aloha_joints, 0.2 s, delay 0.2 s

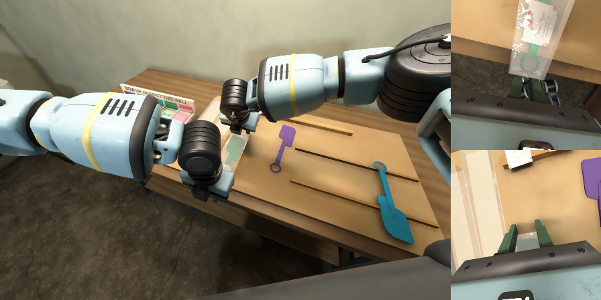R joints 136 16 -120 83 -104 70 -78, 652 -134 34, 42 -24 -88, -50 -87 0, 37. L joints 132 13 -107 110 90 -72 66, 420 -2 20, 5 -3 -100, -49 -87 0, 15. Torso joints 319. Base. Head -8 49. Camera 219 -11 436, 65 -9 -75, -14 -99 0
[2.306, 0.230, -1.868, 1.923, 1.577, -1.249, 1.160, 0.13, 2.374, 0.278, -2.089, 1.454, -1.812, 1.215, -1.360, 0.33, 0.319, 0.000, 0.000, 0.000, -0.141, 0.854]

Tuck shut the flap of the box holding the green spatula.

[2.307, 0.230, -1.868, 1.917, 1.567, -1.244, 1.161, 0.13, 2.376, 0.274, -2.084, 1.476, -1.804, 1.221, -1.347, 0.33, 0.319, 0.000, 0.000, 0.000, -0.141, 0.855]
